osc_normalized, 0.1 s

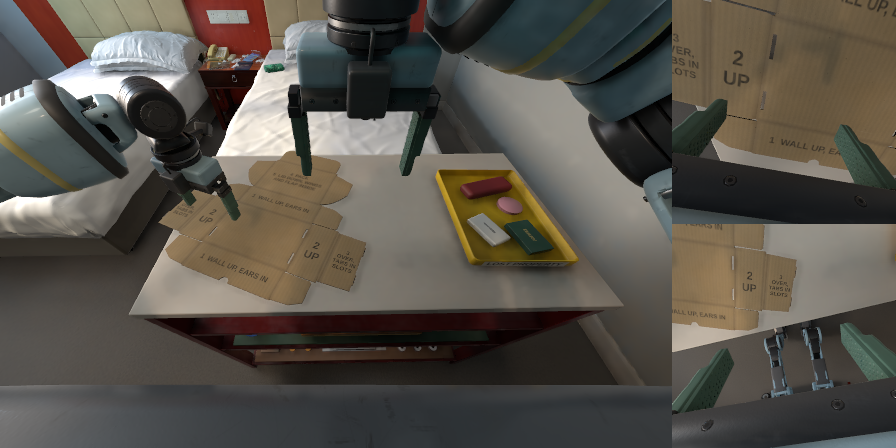R 431 -25 1100, 0 0 -100, 0 -100 0, 110. L 540 270 907, -1 1 -100, -36 -93 0, 110. Base. Head 0 52. Camera 200 0 1273, 62 0 -78, 0 -100 0

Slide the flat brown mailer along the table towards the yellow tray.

[0.025, 0.038, -0.132, 0.000, 0.000, -0.055, -0.27, 0.001, 0.000, -0.024, 0.000, 0.000, 0.000, -0.27, 0.000, 0.000, 0.000, 0.000, 0.000]
